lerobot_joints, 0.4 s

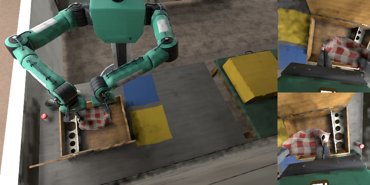R joints 101 38 -96 85 94 -85 36, 690 -221 270, 13 3 -99, 19 -98 -1, 4. L joints 106 1 -104 69 102 -82 76, 665 -79 268, 12 3 -99, 18 -98 -1, 2. Torso joints 646. Base. Camera 990 28 1092, -45 8 -89, 7 100 6
{"right_j1.pos": 101.2, "right_j2.pos": 38.2, "right_j3.pos": -96.1, "right_j4.pos": 85.4, "right_j5.pos": 94.3, "right_j6.pos": -85.2, "right_j7.pos": 36.2, "right_grip.pos": 4, "left_j1.pos": 105.9, "left_j2.pos": 1.3, "left_j3.pos": -103.7, "left_j4.pos": 68.5, "left_j5.pos": 102.3, "left_j6.pos": -82.4, "left_j7.pos": 75.5, "left_grip.pos": 2, "t1.pos": 645.7, "forward.pos": 0.0, "left.pos": 0.0, "turn_left.pos": 0.0}

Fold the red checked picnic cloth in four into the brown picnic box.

{"right_j1.pos": 95.5, "right_j2.pos": 30.9, "right_j3.pos": -97.5, "right_j4.pos": 71.6, "right_j5.pos": 92.0, "right_j6.pos": -80.0, "right_j7.pos": 30.0, "right_grip.pos": 4, "left_j1.pos": 99.4, "left_j2.pos": -2.4, "left_j3.pos": -106.6, "left_j4.pos": 54.7, "left_j5.pos": 100.2, "left_j6.pos": -79.0, "left_j7.pos": 65.9, "left_grip.pos": 3, "t1.pos": 645.7, "forward.pos": 0.0, "left.pos": -0.1, "turn_left.pos": 0.0}
